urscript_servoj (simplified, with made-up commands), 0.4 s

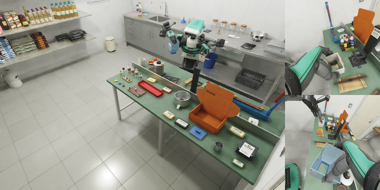R joints 141 42 -86 69 129 -91 3, 510 -142 1248, -21 20 -96, 71 70 0, 96, tips 16 -19 120, 21 112 121, 3 111 124, -13 110 120, -28 106 101. L joints 137 40 -93 85 69 -108 117, 615 256 1169, 41 -10 -91, -24 -97 0, 60, tips 15 -8 124, 24 -84 125, 6 -84 125, -10 -43 56, -22 -42 51. Torso joints 168. Base. Camera 2516 495 2076, -67 -38 -63, -46 88 -3
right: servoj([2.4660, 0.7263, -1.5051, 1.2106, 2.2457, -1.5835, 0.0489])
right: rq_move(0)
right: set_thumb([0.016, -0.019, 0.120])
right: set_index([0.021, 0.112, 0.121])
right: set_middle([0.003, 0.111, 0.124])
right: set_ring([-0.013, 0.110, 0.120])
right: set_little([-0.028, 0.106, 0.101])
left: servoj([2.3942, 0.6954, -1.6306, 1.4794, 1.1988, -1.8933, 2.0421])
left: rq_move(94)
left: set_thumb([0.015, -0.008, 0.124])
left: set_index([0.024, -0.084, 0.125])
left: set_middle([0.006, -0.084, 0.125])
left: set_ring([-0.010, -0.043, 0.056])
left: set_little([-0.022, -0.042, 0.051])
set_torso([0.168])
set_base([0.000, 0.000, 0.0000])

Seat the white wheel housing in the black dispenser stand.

right: servoj([2.4667, 0.7283, -1.5046, 1.2096, 2.2465, -1.5858, 0.0477])
right: set_thumb([0.012, -0.020, 0.118])
right: set_index([0.021, 0.106, 0.124])
right: set_middle([0.004, 0.104, 0.125])
right: set_ring([-0.012, 0.105, 0.122])
right: set_little([-0.028, 0.107, 0.101])
left: servoj([2.3949, 0.6931, -1.6303, 1.4799, 1.1991, -1.8951, 2.0438])
left: rq_move(134)
left: set_thumb([0.017, -0.033, 0.121])
left: set_index([0.023, -0.071, 0.124])
left: set_middle([0.005, -0.072, 0.123])
set_base([0.051, 0.091, -0.0007])
